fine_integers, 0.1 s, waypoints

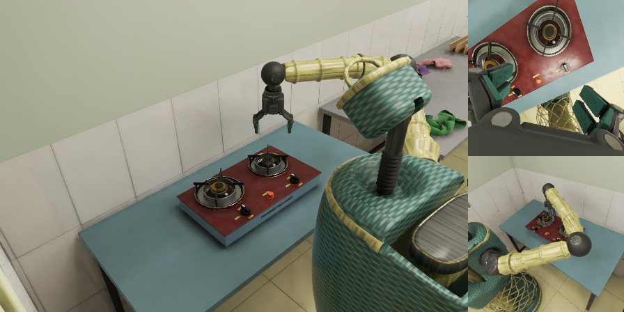R 638 -164 330, 1 0 -100, -66 -75 0, 112. Base. Camera -328 694 1080, 68 -47 -56, -60 -80 -6
63818,-16433,33042,29394,-11081,95,11200,0,0,0

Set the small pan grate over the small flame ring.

63596,-16256,33162,29479,-11054,-63,11200,-24,1,1
